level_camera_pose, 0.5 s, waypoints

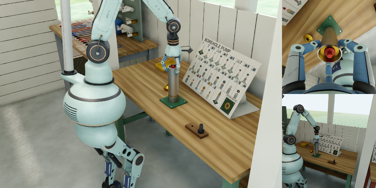R 143 675 1470, 0 100 1, -67 1 -74, 54, tips 0 -33 147, 31 18 146, -31 17 147. Base. Camera 880, -3 49 87, 100 6 0
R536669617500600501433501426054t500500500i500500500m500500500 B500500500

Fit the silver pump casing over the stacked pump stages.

R536669617500600500401500483039t500506499i482497495m519497495
